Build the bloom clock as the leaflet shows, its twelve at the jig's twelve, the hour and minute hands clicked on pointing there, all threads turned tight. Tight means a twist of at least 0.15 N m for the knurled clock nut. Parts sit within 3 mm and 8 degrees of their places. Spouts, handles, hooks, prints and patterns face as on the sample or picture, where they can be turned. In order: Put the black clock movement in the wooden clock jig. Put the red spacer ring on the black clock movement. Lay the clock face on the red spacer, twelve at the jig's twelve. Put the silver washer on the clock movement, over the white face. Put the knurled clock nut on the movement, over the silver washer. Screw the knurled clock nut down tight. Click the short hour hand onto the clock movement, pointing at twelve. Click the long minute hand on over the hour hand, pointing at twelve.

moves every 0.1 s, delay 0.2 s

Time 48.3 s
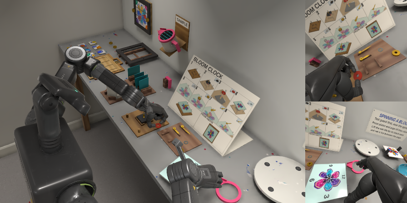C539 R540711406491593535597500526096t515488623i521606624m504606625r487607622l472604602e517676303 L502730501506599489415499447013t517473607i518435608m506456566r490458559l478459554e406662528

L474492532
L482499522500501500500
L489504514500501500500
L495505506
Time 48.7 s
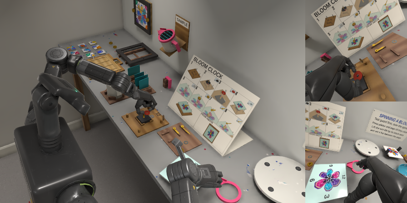C539 R540711406491593535597500526096t515488623i521606624m504606625r487607622l472604602e517676304 L489726516505599489414499449013t517473607i518435608m506456566r490458559l478459554e390666530

L498503501
L500501499
hold
hold
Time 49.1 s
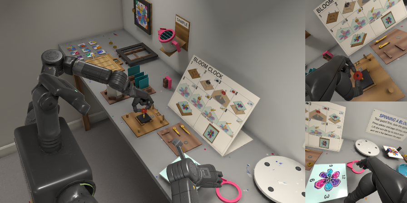C539 R540711406491593535597500526096t515488623i521606624m504606625r487607622l472604602e517676304 L488728518505599489414498449013t517473607i518435608m506456566r490458559l478459554e388667530

L499499500
hold
L499500500
L500501500
hold
L500500499
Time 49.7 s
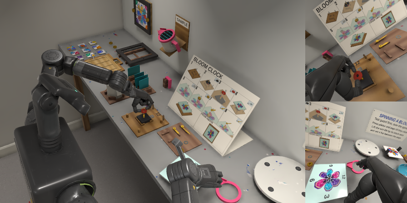C539 R540711406491593535597500526096t515488623i521606624m504606625r487607622l472604602e517676304 L488728518505599489414498449013t517473607i518435608m506456566r490458559l478459554e388667530

L499501499
L499503499
L499506500
L500510500e503499500
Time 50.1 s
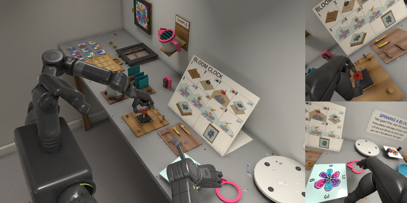C539 R540711406491593535597500526096t515488623i521606624m504606625r487607622l472604602e517676304 L488729518505599489414498449013t517473607i518435608m506456566r490458559l478459554e389668530

L500513500
L499513500
L499512499
L499509499
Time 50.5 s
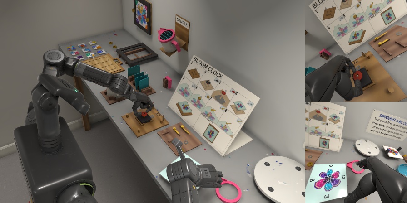C539 R540711406491593535597500526096t515488623i521606624m504606625r487607622l472604602e517676304 L488734518505599489414498449013t517473607i518435608m506456566r490458559l478459554e390668530

L500505499e501508502
L499503500e500508501
L499503500e500505501
Le500504499
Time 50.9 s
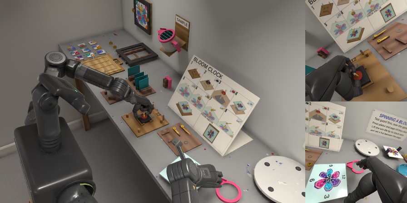C539 R540711406491593535597500526096t515488623i521606624m504606625r487607622l472604602e518676304 L488738518505599489414498449013t517473607i518435608m506456566r490458559l478459554e390671531

hold
L499500500i501505498
hold
Lr500500499
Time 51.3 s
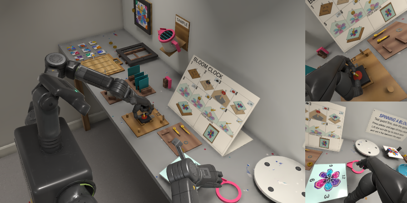C539 R540711406491593535597500526096t515488623i521606624m504606625r487607622l472604602e518676304 L488738518505599489414499449013t517473607i518435608m506456566r490458559l478459554e390672531

hold
Lt500497498i501506497m500500499r500499498l500500499
Ri499500500m500493500r500499500 Lm500500498
Ri497500500m500467494r500480501l501492504 Li500506497r500499498l500499498
Ri495500500m501444473r501448487l503463506 Lt500497499m500499498
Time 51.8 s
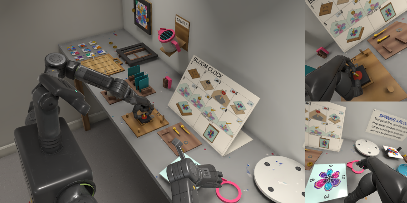C539 R540711406491593535597500526096t515488623i521606624m504605625r487607622l472604602e518676304 L488738518505599489414499449013t517473607i518435608m506456565r490458558l478459553e390672531

Ri495500500m502448456r502436457l507439486
Rm502470459r502456447l507444457
Rm501491477r502484459l505472452
Rm501498492r501498485l501496470
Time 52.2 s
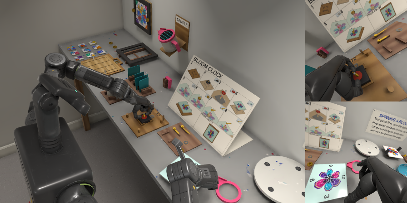C539 R540711406491593535597500526072t515488623i516605624m506545586r489541585l478544591e518676304 L488738518505599489414498449013t517473607i518435608m506455564r490457557l478458551e390672531

Rm500499495r500500498l500501493
Rm500500496r500500498l500500498
Rr500501497l500500498
R499501500t500503501i500497501l500500498 Lt500498499i501504499
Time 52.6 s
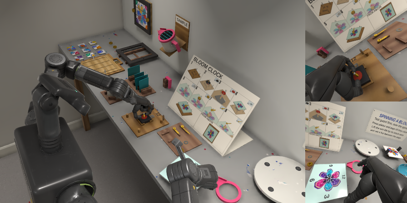C539 R540711406491593535597500526072t515488623i515605624m506543575r490540570l479539562e518676304 L488738518505599489414498449013t517473607i518435608m506455563r490457557l478458551e390672531

R496504502500502500500r500500498 Lt500499500i500501500
R492510504500505500500 Lt500501500i500499500
R487517508500510500500 Lt500502500i500498500
R484523510500514500500 L500498500t500503500i500497500
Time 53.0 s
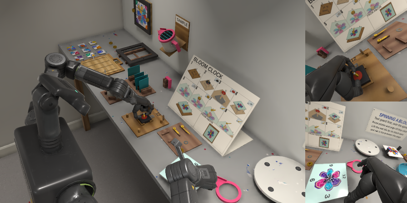C539 R539713407492593535597500523068t515490624i515603625m506544575r490540566l479539560e519676305 L488738518505599489414498449013t517473607i518435608m506455563r490457557l478458551e390672531

R484525511500516500500 L500492500t500504500i500497500
R486523509500514500500 L501484498t499507501i499492500m500501503r500500502l500501502
R490519505500509500500 L504475492499502499500t498511503i498488502m500501507r500500504l500501503
R495514502500504500500 L511472481498505499500t497514510i498484510m500502508r500501504l501502505
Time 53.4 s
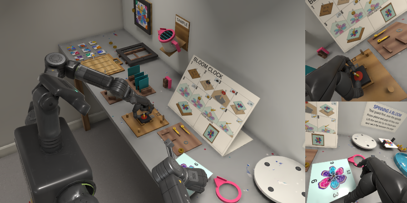C539 R533723411499593536600500503068t515490624i515603625m506544575r490540566l479539560e525678315 L488736518505599489414498449020t517478607i517431608m506455564r490458557l478458552e389671531

R498508500 L520479467497508498500t498514514i498486517m500501507r500503504l500501503e522485498
R500504499 L527487456497510498500t500517513i499484514r500502504l500500503
L529493452496510498500t502518508i500483507m500500502r500501505l500500502
R500500499 L529495452496510498500t501512503r500499503
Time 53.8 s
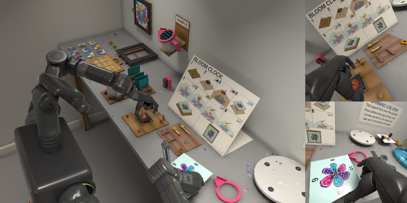C539 R532727412500593536600500499068t515490624i515603625m506544575r490540566l479539560e527680318 L496727506506599485409499458047t515496621i515410624m506457573r490460562l478460556e397666530

L529496452495511498500i501493499m500500501r500500502l501500501e539495494
L529496452495511498500t499502500l501500501e540495492
L530495452495510498500i500499500e541495489
L530495453495510498500e542496487
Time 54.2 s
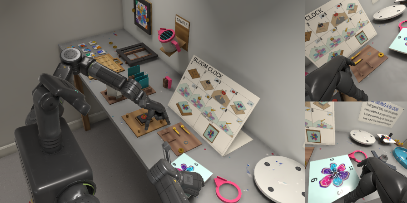C539 R532727412500593536600500499068t515490624i515603625m506544575r490540566l479539560e527680318 L510726483505597477403499474064t515508624i515401626m506457574r490460566l479460558e414664528

L529496453495511498500l500501501e540499485
L529496453495511498500e540501483
L528496453495510498500
L527497456496509499500
